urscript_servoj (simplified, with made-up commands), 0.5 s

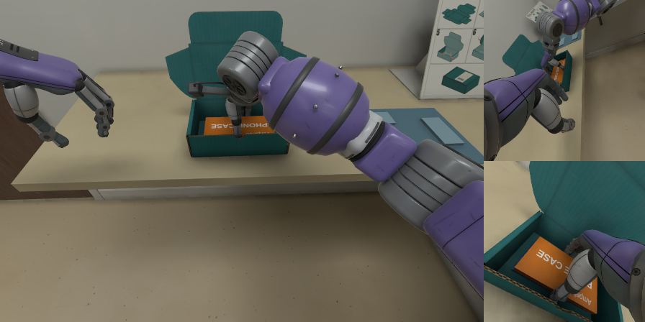R joints 101 13 -61 85 31 -87 53, 644 9 793, 0 0 -100, 100 4 0, 74, tips 14 0 125, 21 89 125, 4 89 125, -13 90 122. L joints 88 64 -26 112 98 -87 -19, 480 241 913, 0 0 -100, -50 87 0, 39, tips 15 -20 124, 21 -74 125, 4 -74 125, -13 -75 121. Torso joints 262. Base. Head 0 47. Camera 208 0 1143, 68 0 -73, 0 -100 0
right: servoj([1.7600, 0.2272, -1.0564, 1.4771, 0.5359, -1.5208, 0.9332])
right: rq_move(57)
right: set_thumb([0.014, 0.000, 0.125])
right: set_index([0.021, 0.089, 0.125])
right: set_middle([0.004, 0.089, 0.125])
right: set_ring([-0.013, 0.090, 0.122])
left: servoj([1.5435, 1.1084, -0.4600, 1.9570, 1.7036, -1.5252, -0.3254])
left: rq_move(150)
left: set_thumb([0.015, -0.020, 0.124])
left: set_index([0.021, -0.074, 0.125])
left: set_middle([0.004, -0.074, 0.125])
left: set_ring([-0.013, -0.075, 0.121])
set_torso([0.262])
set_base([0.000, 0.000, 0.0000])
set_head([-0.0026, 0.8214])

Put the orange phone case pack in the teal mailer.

right: servoj([1.7556, 0.2298, -1.0562, 1.4790, 0.5330, -1.5171, 0.9346])
right: rq_move(97)
right: set_thumb([0.014, 0.017, 0.127])
right: set_index([0.020, 0.076, 0.125])
right: set_middle([0.004, 0.085, 0.125])
right: set_ring([-0.012, 0.088, 0.122])
